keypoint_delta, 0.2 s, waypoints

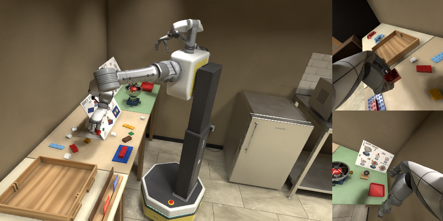R 13 480 2015, 0 100 0, -87 0 49, 104, tips 9 -10 133, 25 112 135, 7 113 135, -11 113 131. L -346 787 1090, -6 100 1, 21 0 98, 26, tips 15 -28 134, 25 -70 135, 6 -69 135, -11 -47 60. Base. Camera 951, 5 48 88, 99 -11 0

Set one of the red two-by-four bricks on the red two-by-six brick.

R500500500500500500500500500 L519462506510501483507501516t502469489i498515495m500516493r500500500 B500500500
